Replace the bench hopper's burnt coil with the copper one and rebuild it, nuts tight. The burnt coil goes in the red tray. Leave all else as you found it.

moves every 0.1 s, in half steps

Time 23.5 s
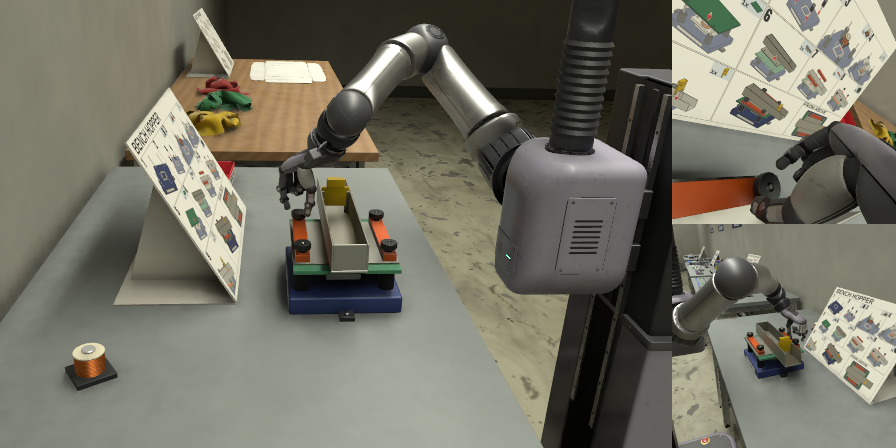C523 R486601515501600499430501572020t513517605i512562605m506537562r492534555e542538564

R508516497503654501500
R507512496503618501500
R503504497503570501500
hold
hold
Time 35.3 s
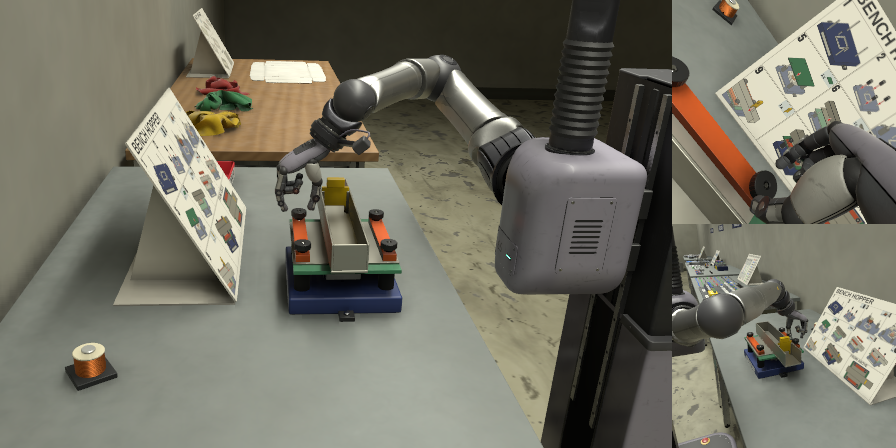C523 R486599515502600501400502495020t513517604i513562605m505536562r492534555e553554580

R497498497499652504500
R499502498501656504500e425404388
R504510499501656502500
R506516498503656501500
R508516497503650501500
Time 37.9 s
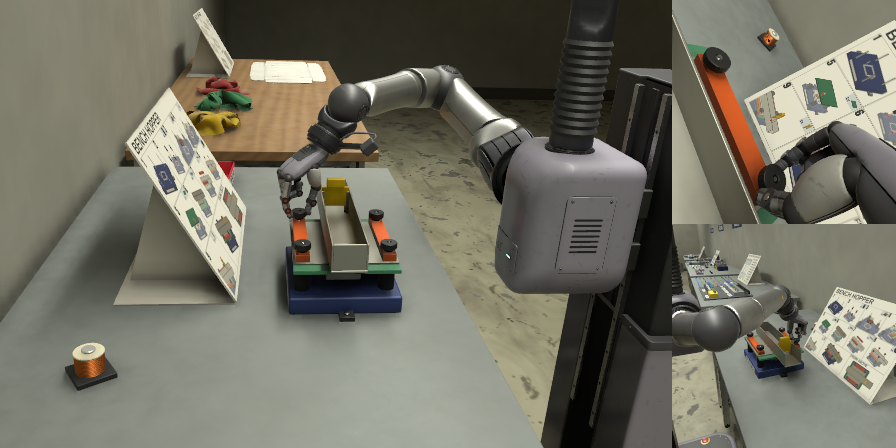C523 R487602516501600501415501447010t513524604i513556605m505536554r492534550e556560583

R497498497498368501500r500501498e470510491
R497498497498366501500t501515496i502484495
R497498497497360499500t501521493i503479492r500501499
R498498494497352499500t501523492i504476491
R498498494497346499500
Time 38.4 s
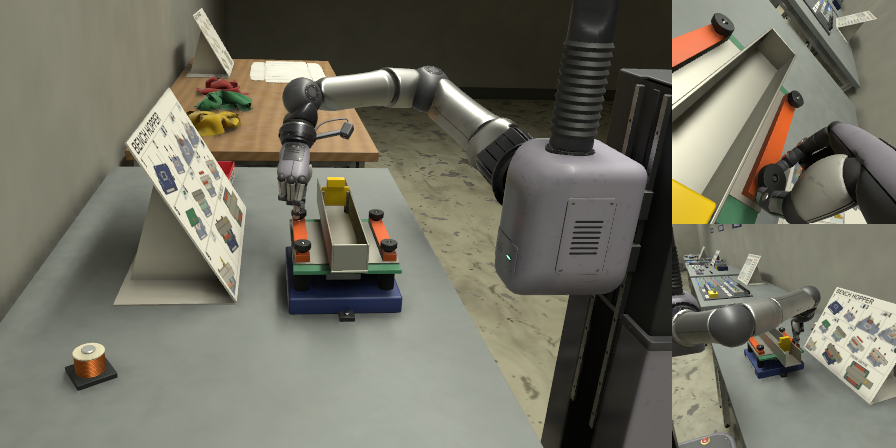C523 R486602516500600501497501400010t514524604i512556605m505537553r492536547e546559578

R500498494497344499500e396482421
R503498495497342499500i502476490
R506500498499352498500
R506498498499394498500
R504498501499442498500t509528488i496472486
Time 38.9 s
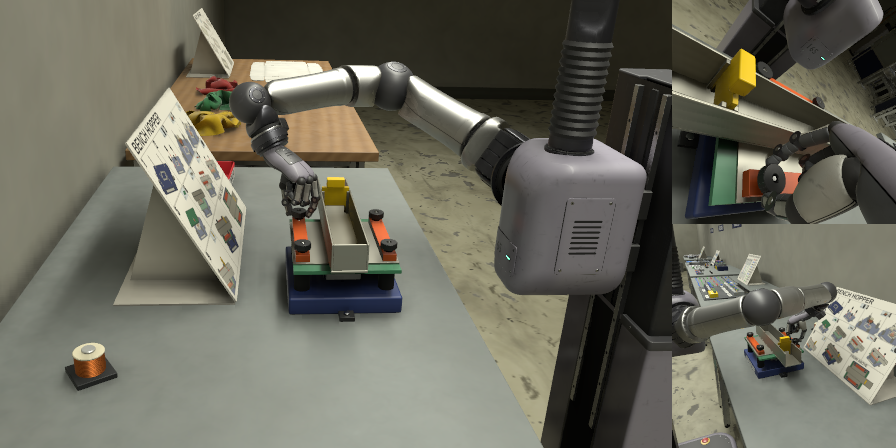C523 R486602515500600500586500448007t507526603i523553605m505537553r492536547e528556562

R504498501t513533483i496468481
Rt515534482
Rt515532484i502470484
Rt513527488i502476489
Rt509521492i501482493m500501499r500501499
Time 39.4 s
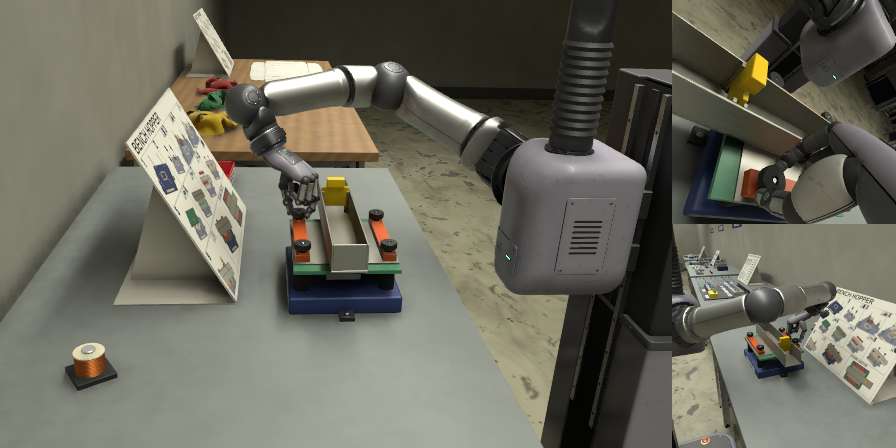C523 R487602515500600499590500457010t515523604i513554605m505537553r492536547e526556561

R502498499502502499500t503514496i501489497
R503498501502512499500t498505499i501496499m500499500r499500500
R502498499502528499500t496499500i501500500m500499501r500499501
R502494499500568500500t497498500i501501500
R499488498500608500500t499497500i501502500
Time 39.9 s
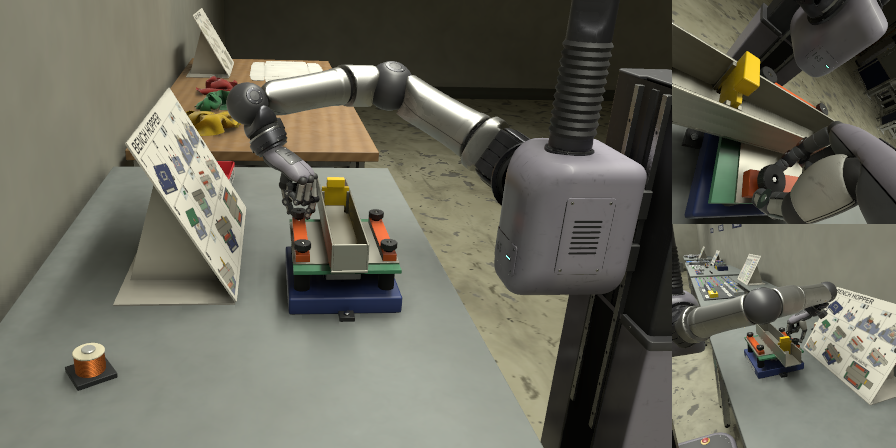C523 R486602515500600500583500444013t514521604i513557605m505537553r492536547e528556563

R497482499500638500500t499496500i500503500e581512579
R495478497500650500500t499494500i500505500m500500504r500499503
R495482497498654501500t499496500i500505500m500499506r500498505
R497488497498654501500t499498500i499502500m500499506r500498505
R501494496498648501500t499500500m500500505r500499505
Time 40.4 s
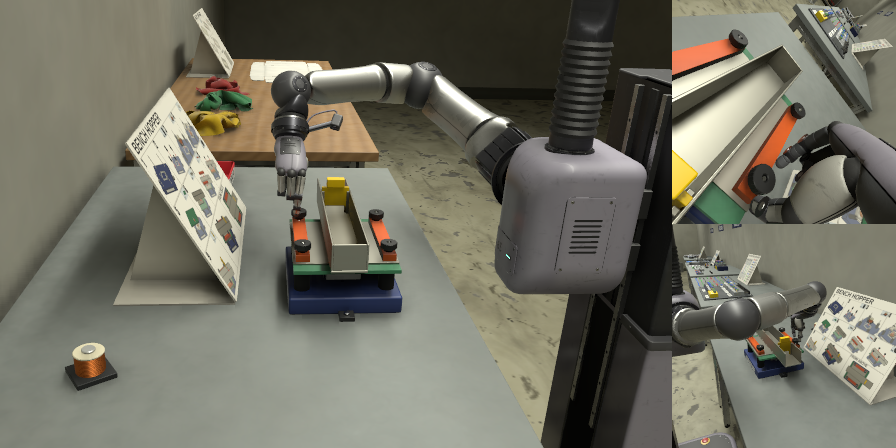C523 R485599516500600502492502400021t513516604i513563605m505536558r492534552e546558578

R503496495496642501500e569520536
R503496495497638503500i500499500m500501502
R501496496497636503500
R499496496499636503500m500500501e503468491
R499498496499638503500
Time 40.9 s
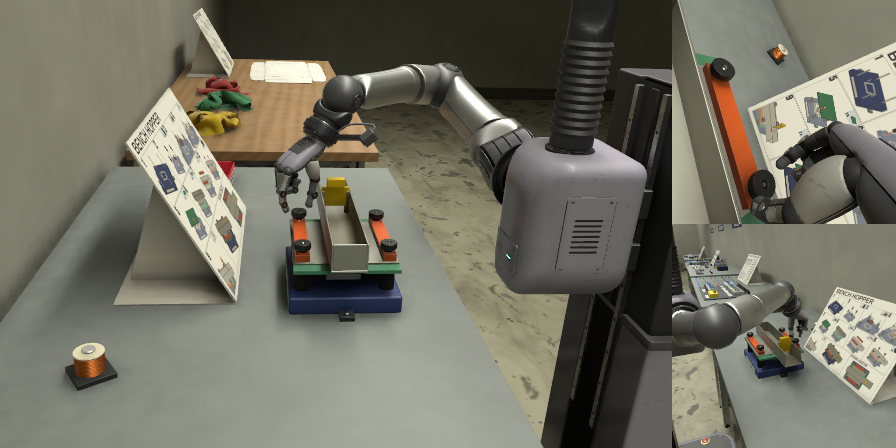C523 R486599515501600501417501445020t513516604i512562605m505537561r492533555e556557582

R497498497499642503500
R497496497499648503500e444396420
R499498498501652502500r500500501
R501506497501654502500
R504512499501654502500e423432376
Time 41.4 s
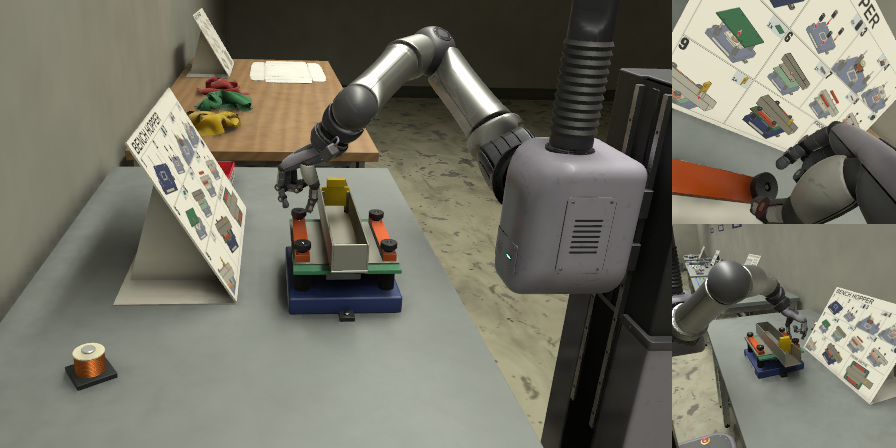C523 R486599515501600500416501554020t513516604i513562605m505536562r492533556e545538565

R506516498503656501500e425460382
R508514497503640501500e434482402
R505510496503594501500
R503504497503548501500
hold
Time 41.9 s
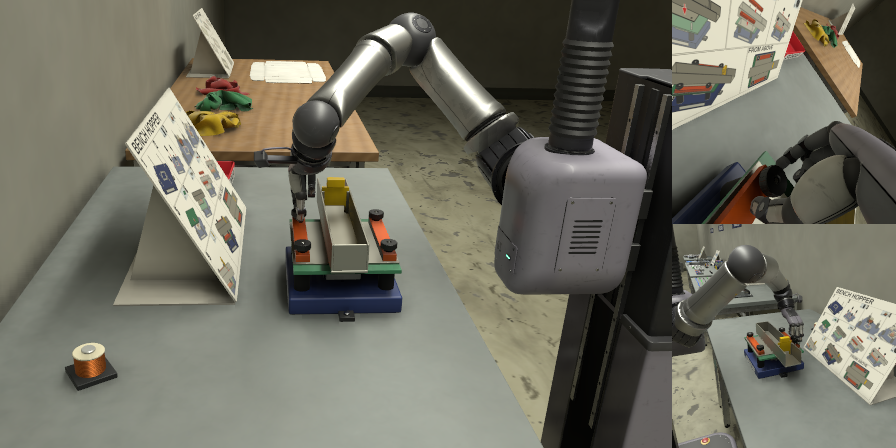C523 R486602515500600500486500599020t513516604i513562605m505536562r492534556e533532547

hold
hold
R501498497500496500500t500502500i500498500
R501498497500492500500t500505500i500495500
R504498499500486500500i500495500
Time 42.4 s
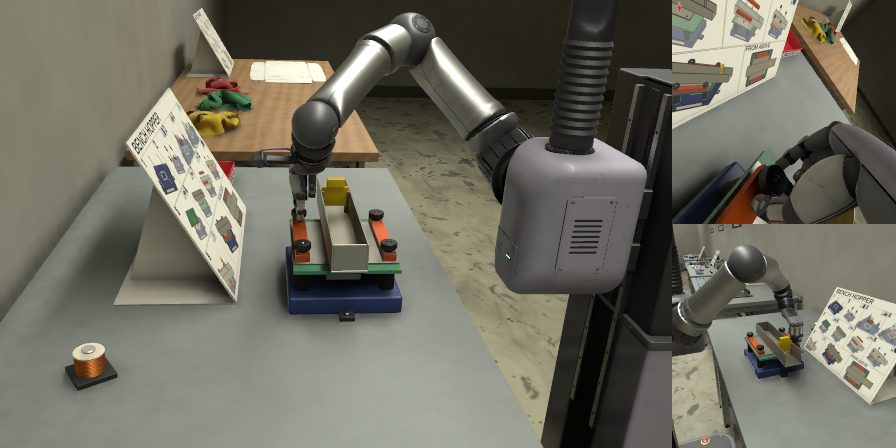C523 R487602515500600500485500599016t513519604i513559605m505536562r492534556e533532547

R504498499500474500500t500504500i500495500
R504498501500436500500t500504500i500499500e530506545
R504498501498394501500t500505499i501493498r500500499
R503498501498364501500t502521493i504477492m500500498r500500498e566538609
R501498502500350500500t504534483i507465481m500500497r500500497
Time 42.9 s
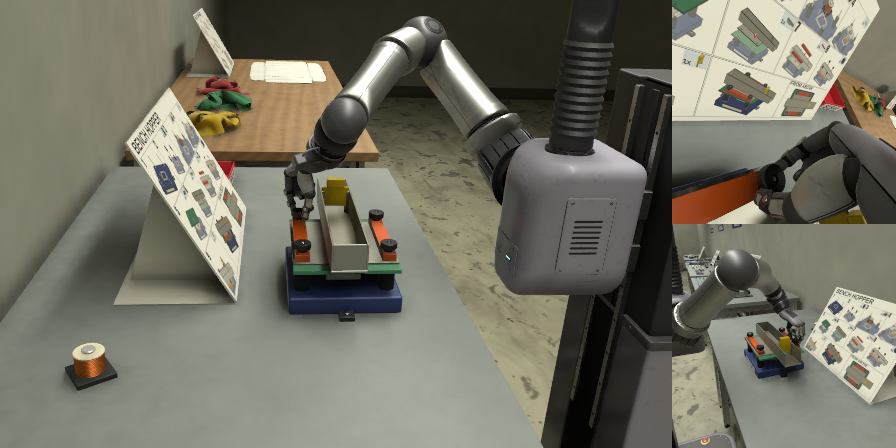C523 R487602516501600499430501572010t514523604i514555605m505536561r492534554e540534558

R500498500501346502500t504537480i507463478
R499498498501346502500t504537480m500500497r500500498e578612620
R499498498501352502500t504535482i507465481r500500498
R497498499499358503500t502531485i506468484m500500497r500500498
R497498497499362503500t501526489i505472488r500500498e532592546
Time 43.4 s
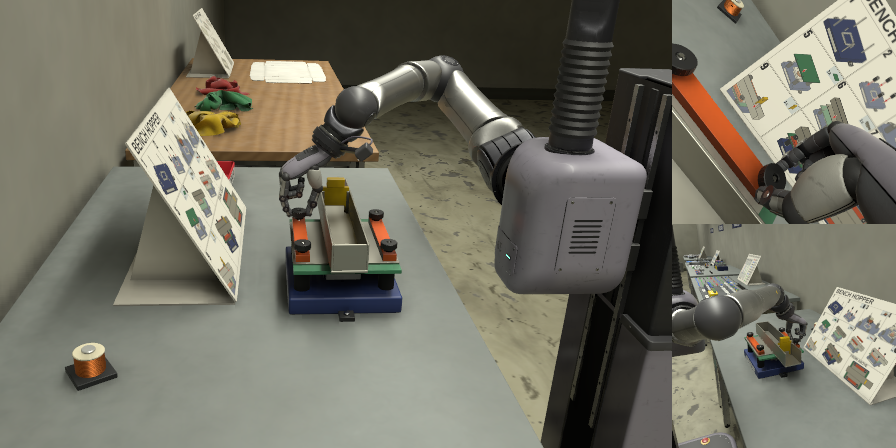C523 R487602516501600500404501473009t514525604i513555605m505537557r492534551e555554580

R497498497499364503500t500521492i504477491m500500497r500500498
R497498497499366503500t500514495i503483494r500500498
R497498497499366503500t500511497i502486496m500500498r500501498e467508490
R497498497498364501500t500510498i502488497m500501498r500501498
R498498494498356501500t500512497i502486496
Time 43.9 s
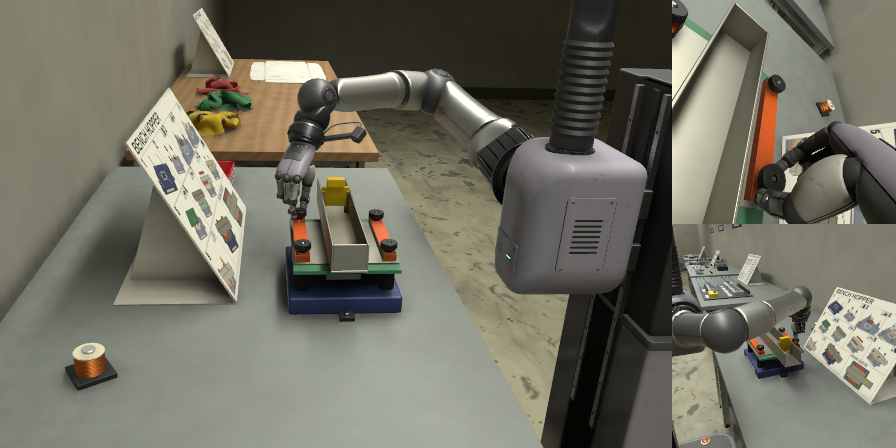C523 R486602516501600501468501405011t514523604i513556605m505537553r492534548e552561582

R498498494498350501500t500517495i503482494r500501499
R500498494498344501500t500518494i503481493
R502498493498344501500t500519494i503479493r500501499
R503498495498342501500t500520493i503478492
R506498498499354498500t500521493i504478492
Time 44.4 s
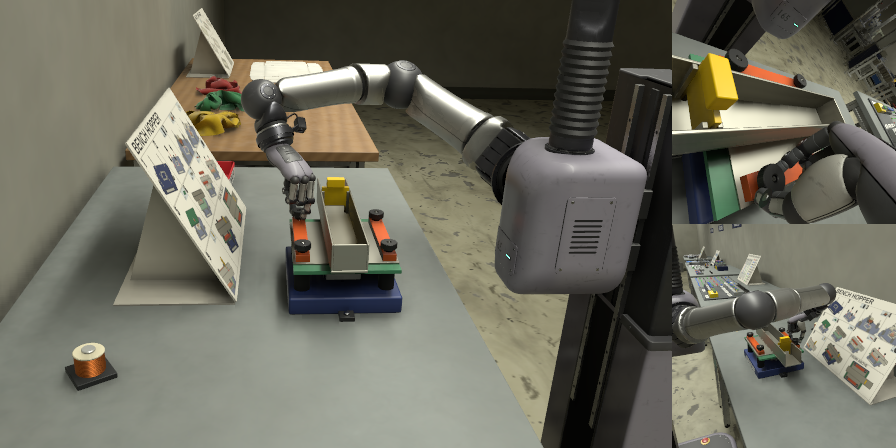C523 R486602515499600500562500422010t514524604i512555605m505538553r492536547e533556568

R504498499499398498500t500520493r500501500
R504498499501446497500i504480493
Rt500518494i503481494
Rt500517494i502482494
hold
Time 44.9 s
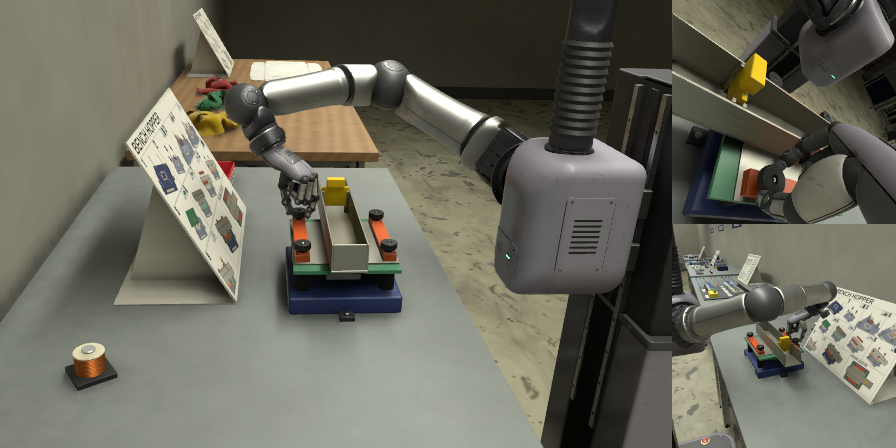C523 R486602515501600499590499457010t512523604i514555606m505538553r492537547e526555560

Rt502516496i501484495
R502498499503506501500t501508498i501492498
R501498497501516502500t501500500i501500500
R499496498501550502500t500499500i501502500
R499492498500594500500t500498500i500503500e547508554
R497484499500630500500t500496500i500503500e573512575
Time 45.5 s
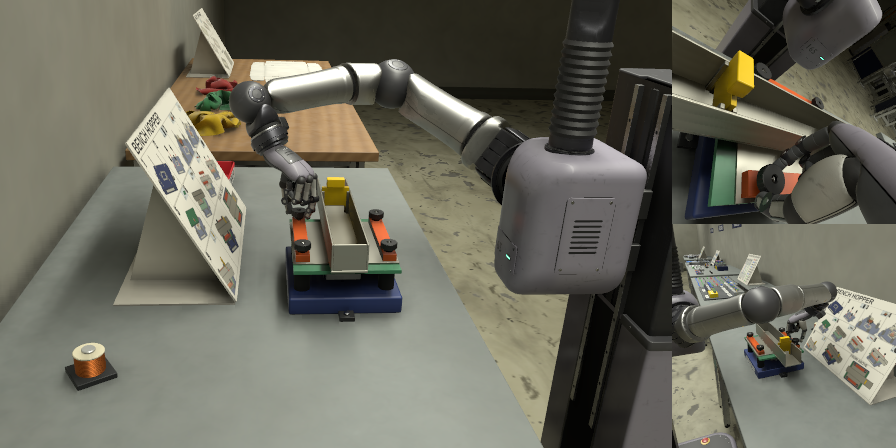C523 R486602515500600500577500436014t512521604i514558606m505538553r492537547e530555564

R496478499500648500500t501495500i500504500m500499503r500499502
R495480497500652500500t501497500i499503500m500499506r500498505
R497486497498654501500m500499506r500498505
R501492496498650501500m500500505r500498505
R501496496496644501500m500500504r500499504e575524542
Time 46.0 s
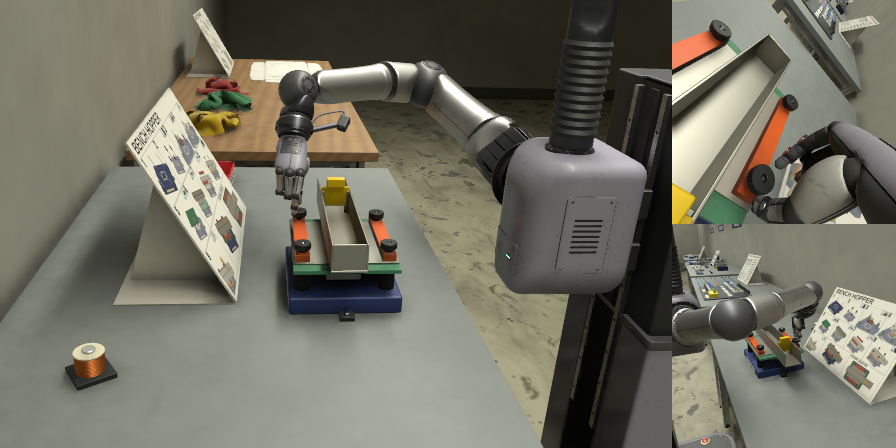C523 R485599516500600502479502402019t512517604i513561606m505536559r492534552e549557579

R503496495496638501500
R500498494496636501500
R501496496499636503500i499500500r500500501e508488499
R499496496499640503500m500500501e484468482
R497496497499644503500
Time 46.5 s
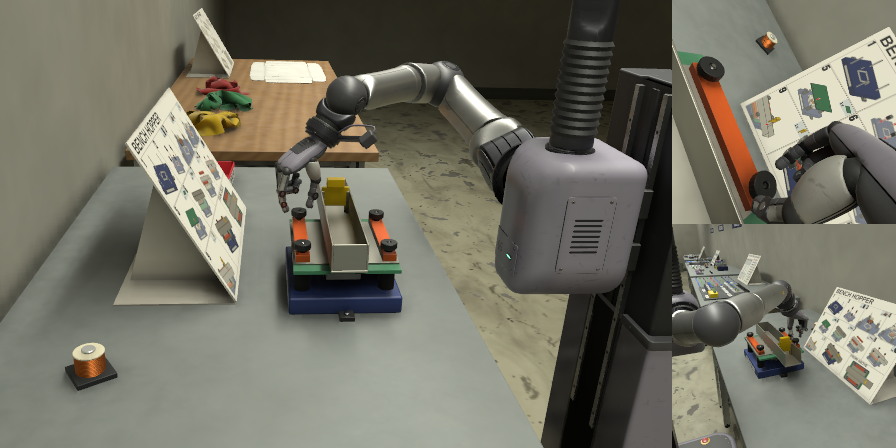C523 R486599515502600501407502464019t512517604i513562606m505536562r492534555e555557581

R497496497499650504500
R499498498501652504500e433396406
R501504497501656504500
R504512499501656502500
R506516498501656502500
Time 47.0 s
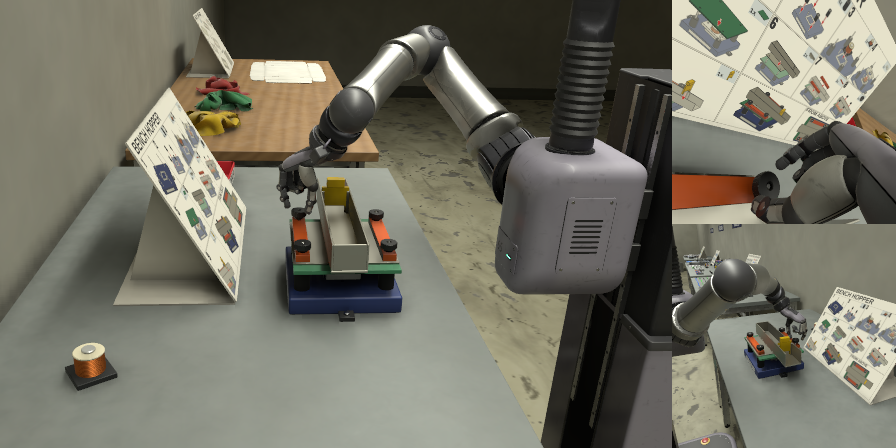C523 R486600515501600500425501567019t512517604i512562606m506536562r492534555e542537563

R506514498503650501500
R506510498503610501500
R503504497503560501500
hold
hold
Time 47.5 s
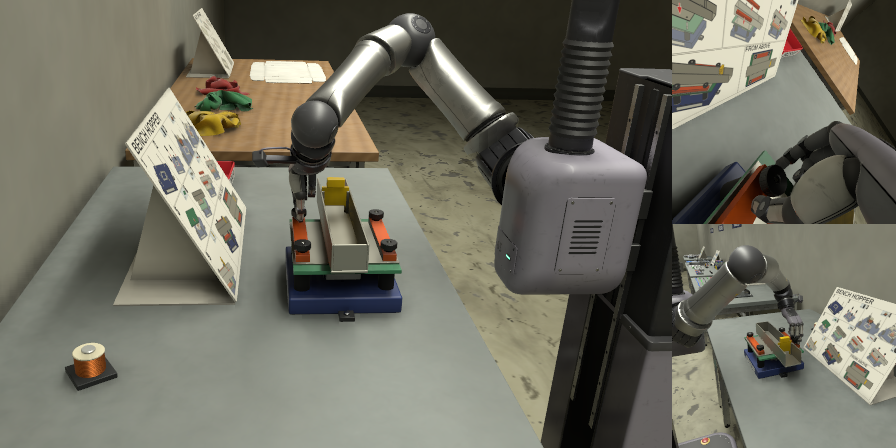C523 R486602515500600500487500599019t512517604i512562606m506536562r492534555e533533547

R502498499500502500500
hold
hold
Rt500505500i500493500
hold
hold
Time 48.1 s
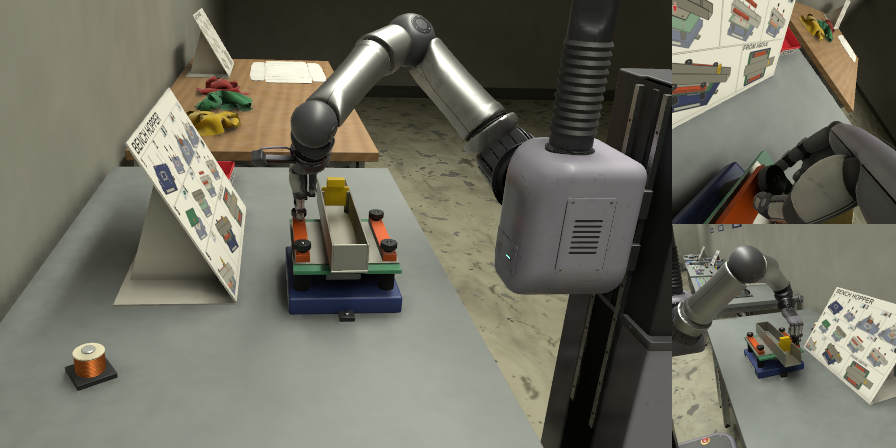C523 R487602515500600500488500599013t513521604i512558606m506536562r492534555e533533547

hold
Rt501506498i502490497m500500499r500500499
Rt501516495i503480493m500500498r500500498
Rt502523492i505473489m500500497r500500497
Rt503526490i506471487m500500497
Rt503527489m500500497r500500498
Rt502525490i505473488m500500497r500500498
Rt502522492i505475490r500500498
Rt502519494i504478492m500500497r500500498
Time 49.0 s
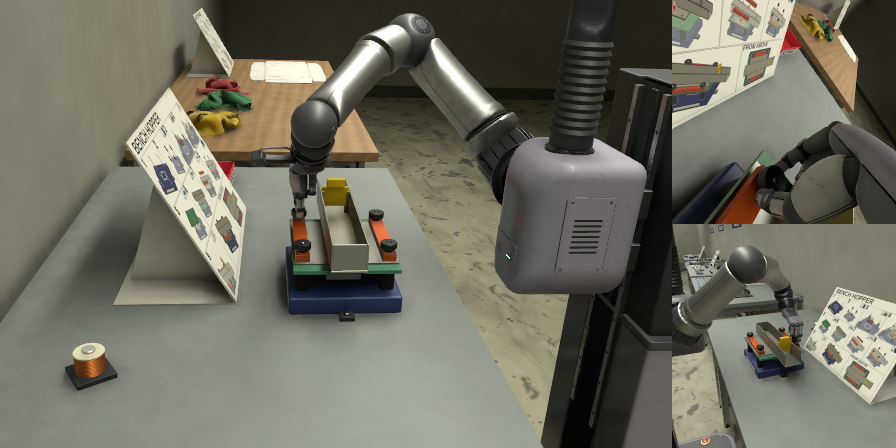C523 R487602515500600500488500599009t513524604i512555605m506536557r492534551e533533547

Rt501516495i503481493r500500498
Rt501512496i503484494m500500497r500500498
R501498497500498500500t501509498i502487496r500501498
R503498497500488500500t500508498i502488497m500501498
R503498497500472500500t501513497i503484495e511504520
R504498499500450500500t501516495i503481493r500501499
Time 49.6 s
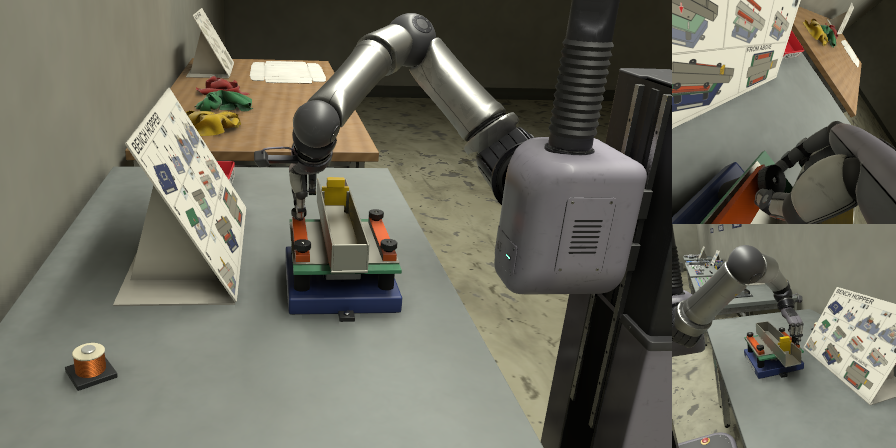C523 R487602515501600500482500598011t513523604i513556605m506537553r492535548e534533548

R504498499500432500500i503480493
R504498499500420500500e535514560
R502498499500414500500t500517495r500501499
R502498499500412500500i504480493
R502498499501412502500
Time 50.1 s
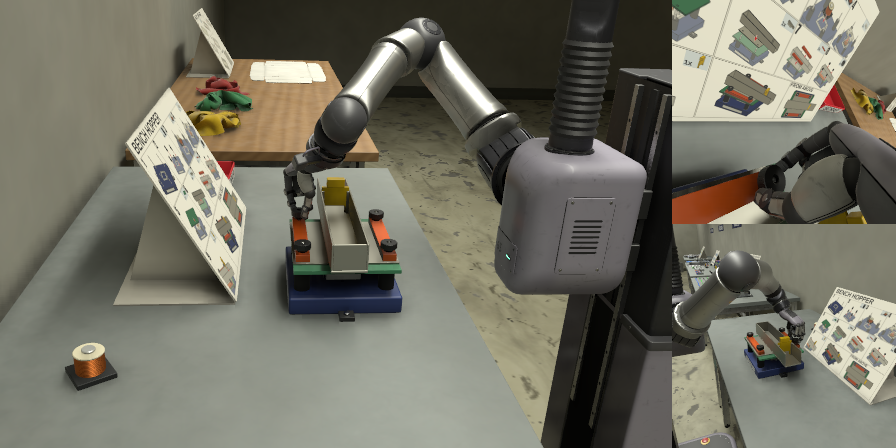C523 R487602516501600500433500574010t514523604i513555605m506537553r492536547e541536560

R501498497501412502500t500516494i503481493
R501498497500414500500e544558574
R501498497500414500500t501518494i501479492
R502498499500414500500t502520493i503477491
R502498499498412501500
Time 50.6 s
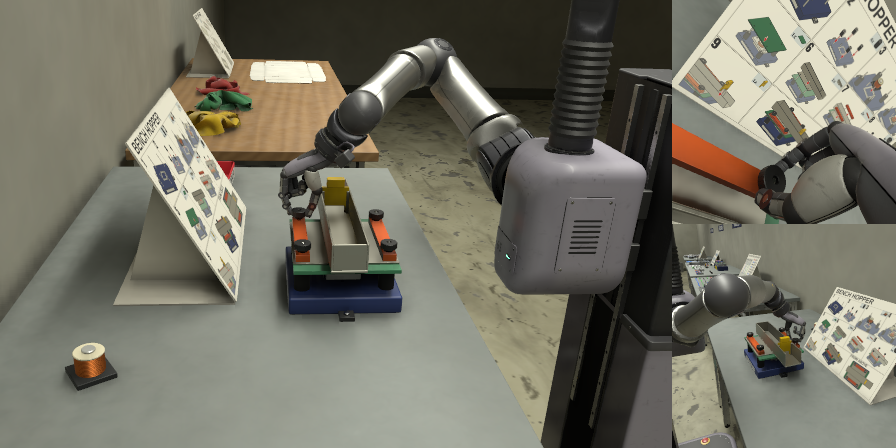C523 R487602516500600500402500520010t513523604i512555605m506537553r492536546e550547575

R502498499498412501500t501519494i504478492
R499498498500412500500t501518494i504479492
R499498498500414500500t500517495i503480493
R499498498500414500500t500516495i502481493
R499498498498412501500t500515495
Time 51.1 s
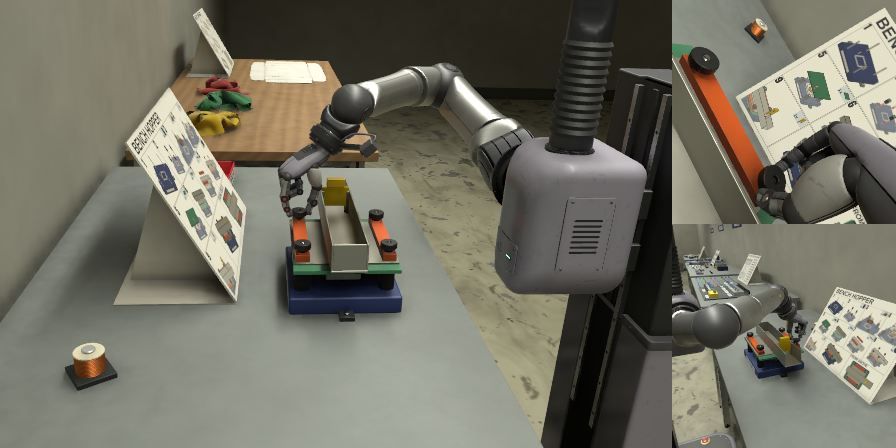C523 R486602516500600500407500464010t514523604i513555605m506537553r492536546e556559583

R499498498498412501500i503482494
R499498498499412503500t500514496
R499500498501412502500t501516495
R499500496501412502500i503481494
R499498496500412500500t501517495
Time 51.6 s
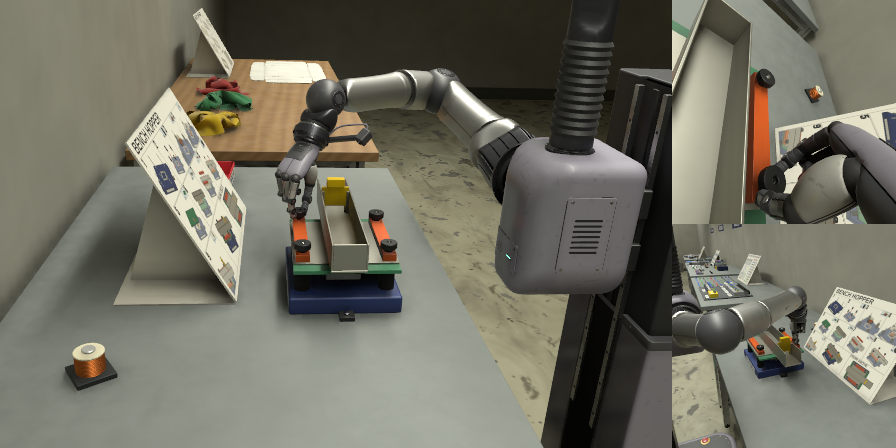C523 R486602516500600500452500413010t513523604i512555605m506537553r492536546e554561582

R499498496500412500500
R499498496498412501500t501516496i503482494e449490473
R501500496498412501500t501514496i503484495
R501500497498412501500t501512497i502486496
R504498499500416500500t501511497i502488496
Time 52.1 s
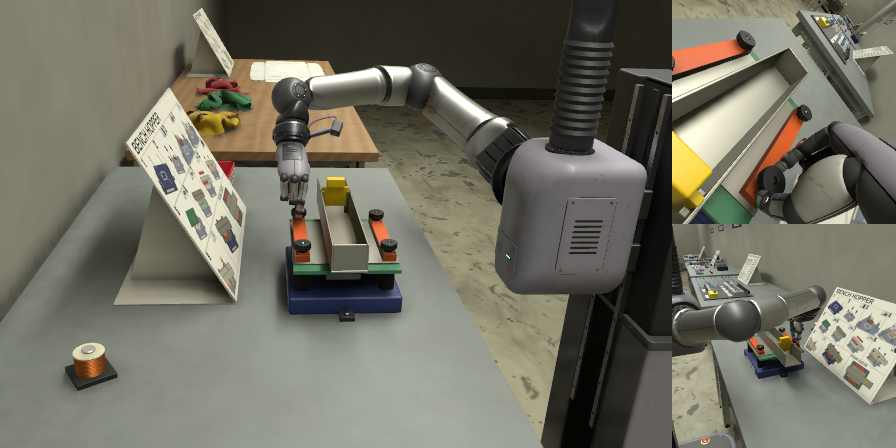C523 R486602515500600500513500401011t513522604i513555606m506537553r492536546e543558576

R504494499500438500500t501510498i502489497
R503492497t501509498i502489497
R501492497501486502500t501511497
Rt501512496i501488496
Rt501513496
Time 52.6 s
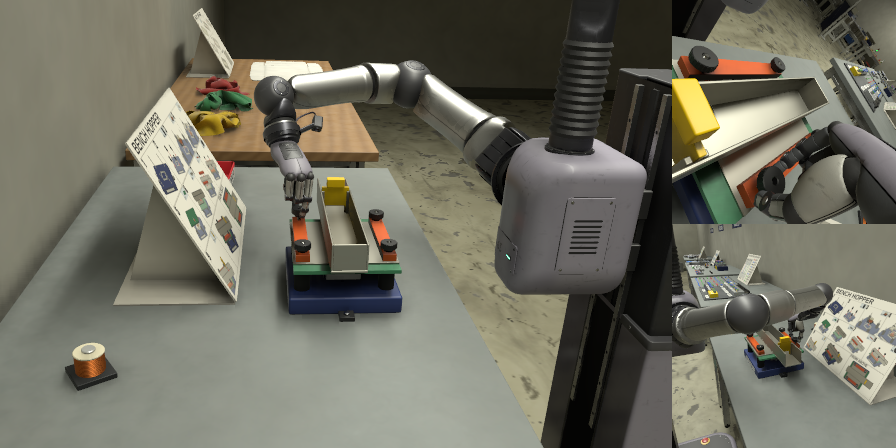C523 R487601515500600500540500408011t513522604i513555605m506537553r492536546e538556572

Rt501514496i502486495
Rt502519494i503482493
R502498499t502523492i504478491
R502492499500502500500t503525491i505476490
R502480499500506500500t503527490i505475489
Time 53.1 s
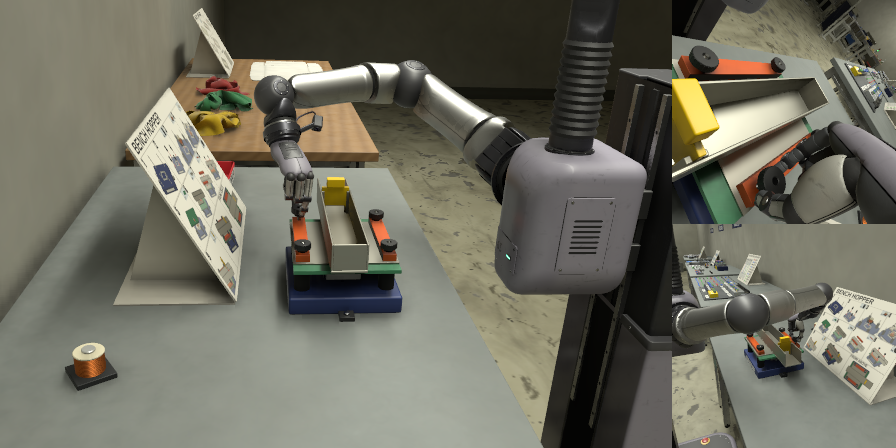C523 R487601515500600500540500408011t513522604i513554605m506537553r492536546e538556572

R501470497500512500500t503526491i505476490
R501470497500524500500t502523492i504478491
R501474497500536500500t502520493i504480493
R502478499500542500500t502517494i503483494
R501478497500546500500t502516495i500484494
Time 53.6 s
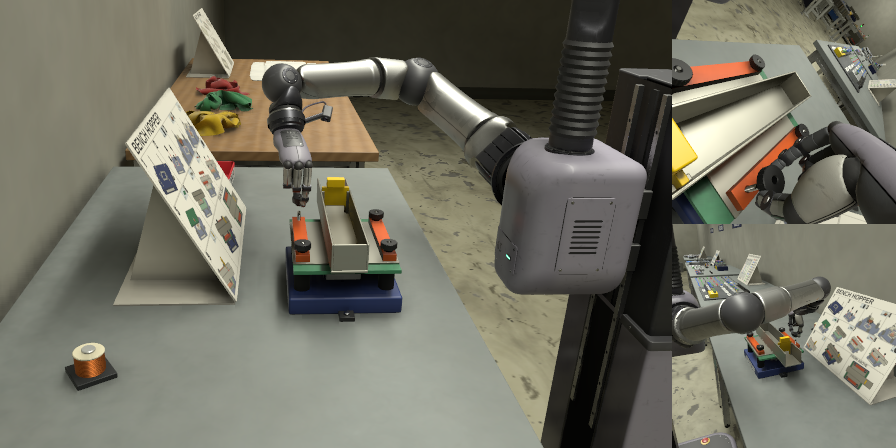C523 R487595515500600500522500403010t512523604i516554606m506537553r492536546e542555574

R501480497500546500500t503516495
R501480496500548500500t503515496i501484495
R501482496500548500500i502485495
R501482491500548500500t502514496i502486496e524508515
R502482480500546500500t502513496i502487496
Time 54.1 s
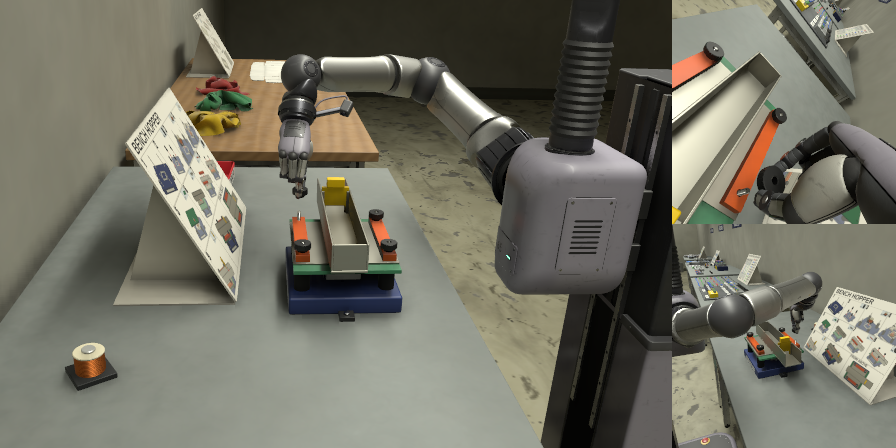C523 R487592515500600500491500400011t513522604i513554605m506537553r492536546e548555578

R501484460500546500500t502514496
R501490428500546500500t501516496i502484495
R503498400500548500500t501518495i503482494
R503502383500548500500t501519494i503481493
R504504379498548501500t501517495i503482494
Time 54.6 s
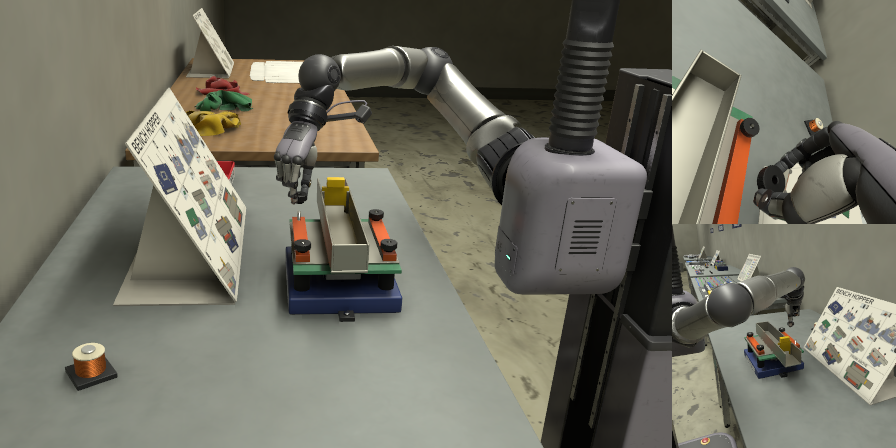C523 R487590500500600501455501411011t514523604i512555605m506537553r492536546e547548574

R503502377498546501500t501516495i503483494
R503502377499546503500t501515496i503484495e475406401
R503502377501546502500t500514496i502485495
R503504377498548501500
R503504377498548501500t500513496i502486496
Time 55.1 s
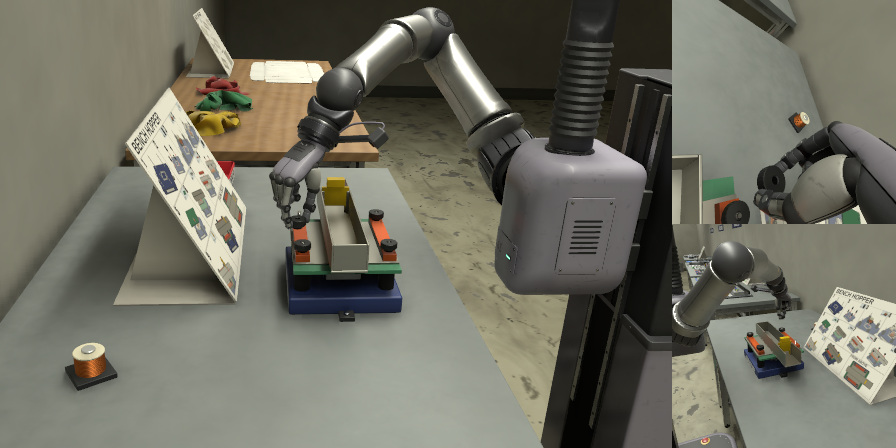C523 R487591475500600501428500431011t514522604i512555605m506537553r492536546e542528552

R503506381498548501500
R502510386500548500500i502487496e512444338
R503522394498546501500i502486496e512466344
R502540405498540501500t501514496
R503566425499530503500t501515496i502485495
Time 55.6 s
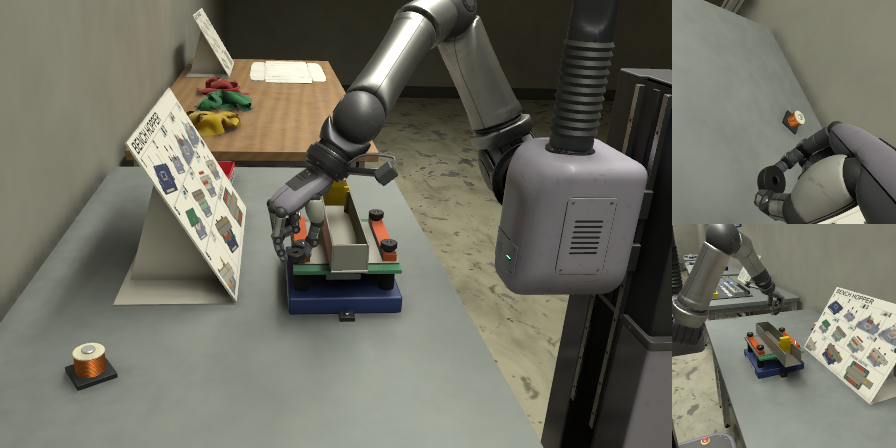C523 R488593454500600500410500456011t513522604i512555606m506537553r492536546e544517519

R502594449
R501612472500508500500t501514496e498522393
R501616489e487530411
R501604497e480532433
R502582499t501516495i503484495e477530455
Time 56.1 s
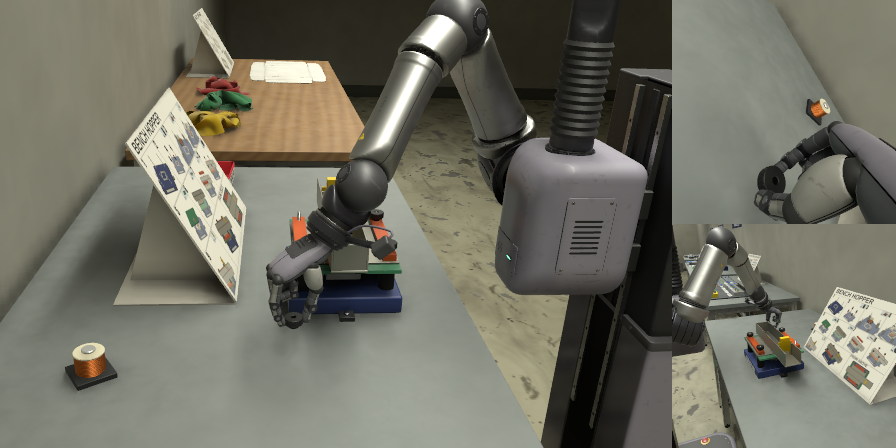C523 R487616445500600500406500465011t513522604i512555605m506537553r492536546e543521498

R504562499e472528478
R502550499e465526495
R502536499e466522505
R500522500
hold
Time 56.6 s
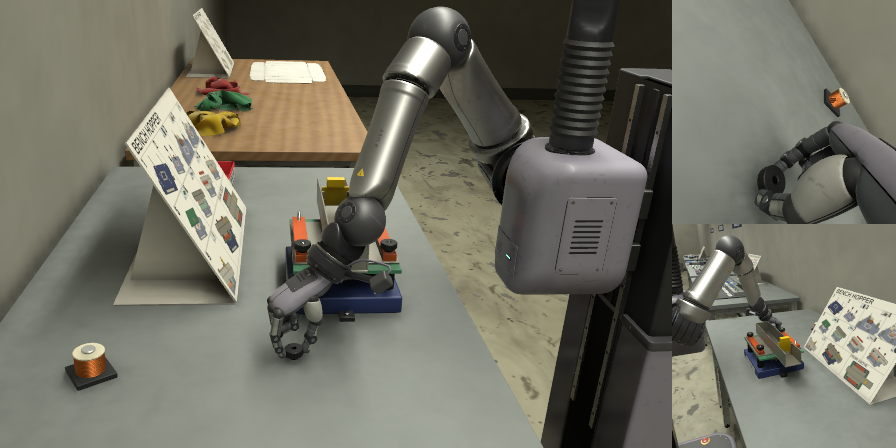C523 R488626445500600500406500465011t513523604i513555606m506537553r492536546e537526495

hold
hold
hold
Rt502515496
hold
R500500500
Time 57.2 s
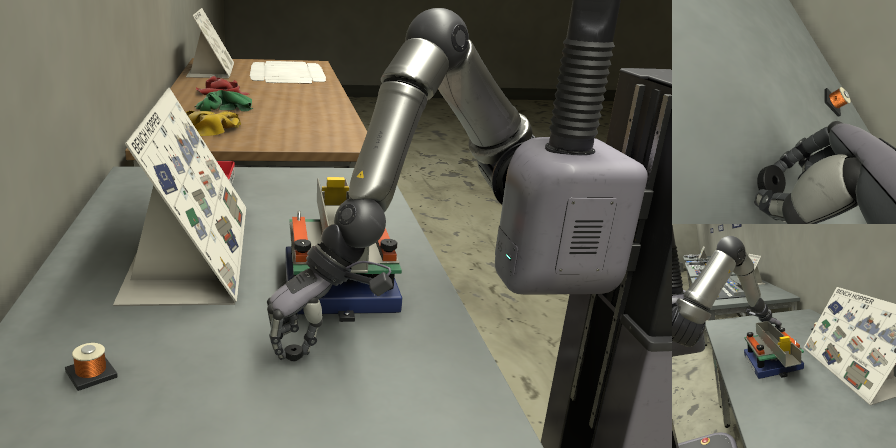C523 R488627445500600500406500465011t513523604i513555606m506537553r492536546e536527495

Rt502514496i502485495
hold
Rt501513497i501486496
R500500500t501514496
hold
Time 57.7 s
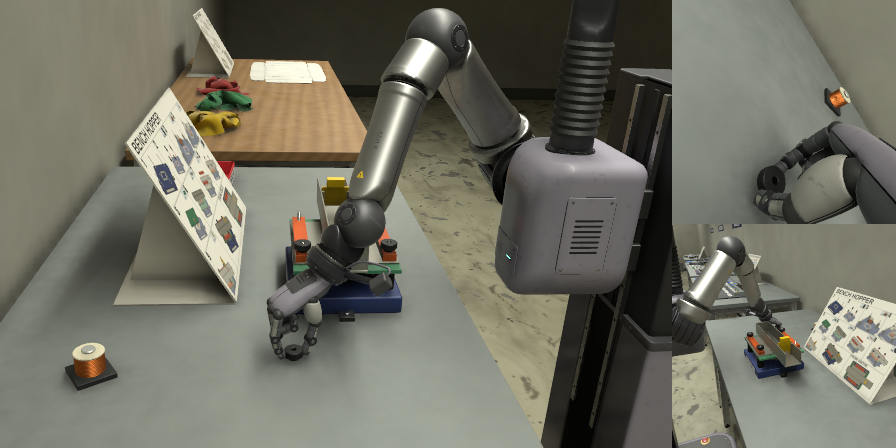C523 R488627445500600500406500465011t513522604i512555606m506537553r492536546e536527495

Rt501512497i502489497
Rt501504499i501496499
Rt500499500i500501500
Rt500498500i500502500
Rt500497500i500503500
Rt500496500i500504500
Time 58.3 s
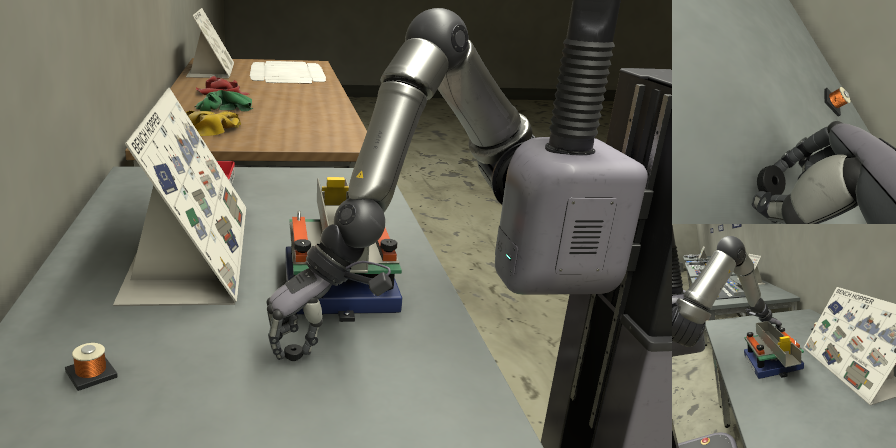C523 R488627445500600500406500465015t514520604i513557606m506537553r492536546e536527496

Rt500493500i500507500m500499504r500499504
Rt499496500m500499506r500498505
Rm500499507r500498506
Rm499500505r500499505
Rm499500504
